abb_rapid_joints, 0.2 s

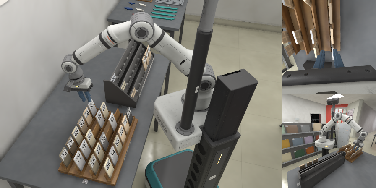R joints -68 42 84 3 66 104, 261 538 175, -12 -17 -98, 59 78 -21, 22. Torso joints 591. Base. Camera -706 648 1113, 66 -28 -69, -38 -92 1
MoveAbsJ [-68.4,42.4,83.6,3.0,65.7,103.8], vmax, fine, tool0;
g_MoveTo 22.2;
Set_torso [591.1];
Set_base [0.0,0.0,0.0];

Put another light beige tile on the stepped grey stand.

MoveAbsJ [-70.7,45.6,81.0,3.7,64.8,105.7], vmax, fine, tool0;
Set_base [-0.1,0.0,0.0];
